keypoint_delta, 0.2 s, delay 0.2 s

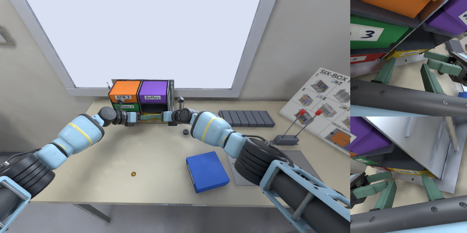R -75 531 545, -66 53 53, 75 48 46, 55. L -159 530 540, 68 53 51, 74 -47 -49, 55. Base. Head 0 44. Camera 593, 0 69 72, 100 0 0

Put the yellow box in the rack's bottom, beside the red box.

R501499496501499500501499500 L499498494499500501499500501 B500500500 E499500
